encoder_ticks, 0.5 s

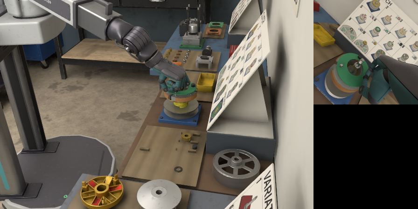R joints 40 77 119 29 -46 -48, 620 -372 114, 5 0 -100, 99 -12 5, 0, tips 18 35 104, 19 60 104, 7 33 70, -8 28 65, -17 31 57. Torso joints 702. Base. Camera 573 -1400 660, -2 87 -50, 100 0 -4
2501,2924,119,2382,1524,1506,0,18,35,104,19,60,104,7,33,70,-8,28,65,-17,31,57,702,0,0,2048

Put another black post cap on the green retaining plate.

2501,2921,120,2383,1527,1504,0,18,37,103,19,58,103,7,33,70,-8,28,64,-16,31,58,702,0,0,2048
